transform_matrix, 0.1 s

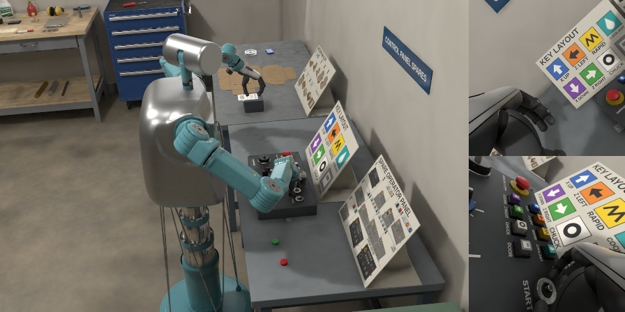R 436 -10 52, 0 0 -100, 71 71 0, 20, tips 16 23 107, 17 70 108, 7 44 64. L 309 424 318, 0 0 -100, -100 -1 0, 38, tips 15 -20 124, 24 -73 126, 6 -74 125. Base. Camera 124 -1700 1304, 3 85 -53, 100 -7 -6
right matrix: -0.706 0.709 0.002 0.436 0.709 0.706 0.001 -0.010 -0.001 0.002 -1.000 0.052; gripper: 0.020; thumb: 0.016 0.023 0.107; index: 0.017 0.070 0.108; middle: 0.007 0.044 0.064
left matrix: 0.007 -1.000 0.004 0.309 -1.000 -0.007 -0.002 0.424 0.002 -0.004 -1.000 0.318; gripper: 0.038; thumb: 0.015 -0.020 0.124; index: 0.024 -0.073 0.126; middle: 0.006 -0.074 0.125
base: 0.000 0.000 0.000

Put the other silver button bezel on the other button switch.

right matrix: -0.705 0.709 0.003 0.436 0.709 0.705 0.001 -0.010 -0.001 0.003 -1.000 0.062; gripper: 0.024; thumb: 0.016 0.018 0.107; index: 0.017 0.074 0.108; middle: 0.007 0.044 0.066
left gripper: 0.039
